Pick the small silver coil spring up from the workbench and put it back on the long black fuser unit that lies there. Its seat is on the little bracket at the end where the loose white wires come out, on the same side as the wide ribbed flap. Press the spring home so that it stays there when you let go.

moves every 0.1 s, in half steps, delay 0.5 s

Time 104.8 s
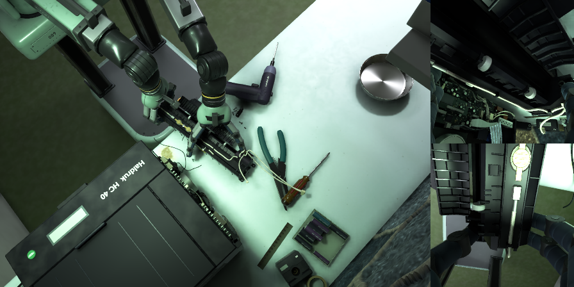C571 R441732353498600502447501415048t500468644i512534646m488531646e423666367 L480730320496581442599510507126t500575646i512426647m488426647e472675377

L496502502
L496500502
hold
hold
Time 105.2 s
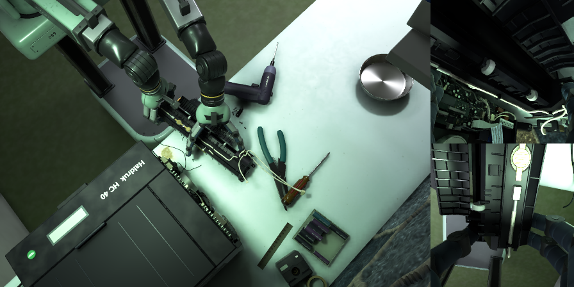C571 R441732353498600502447501415048t500468644i512534646m488531646e423666367 L480731321496581442599510507126t500575645i512426647m488426647e471675378

hold
L498498501
L496498500
L495500498
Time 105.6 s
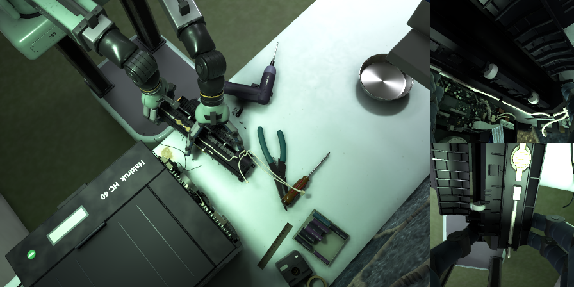C571 R441732353498600502447501415048t500468644i512534646m488531646e423666367 L479731321496581442599510507126t500575645i512426647m488426647e471676378

L495500498t500499501
hold
hold
Lt500498501
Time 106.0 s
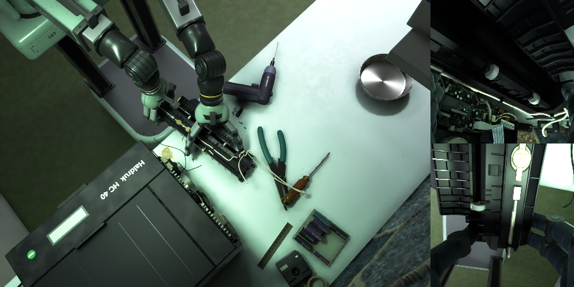C571 R441732353498600502447501415048t500468644i512534646m488531646e423666367 L479731321496581442599510507126t500575645i512426647m488426647e470675378

hold
hold
L498500501
L496502502
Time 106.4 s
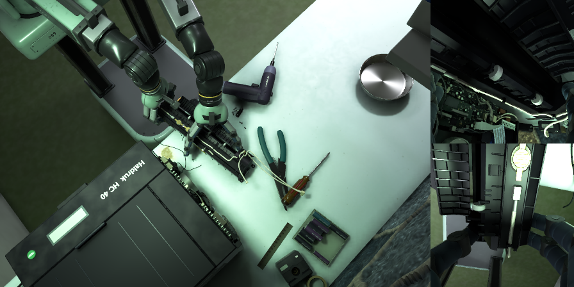C571 R441732353498600502447501416048t500468644i512534646m488531646e423666367 L478731321496581442599510507126t500576645i512426647m488426647e470676378

L495502502t500498500
L496502502
L496502502
hold
hold
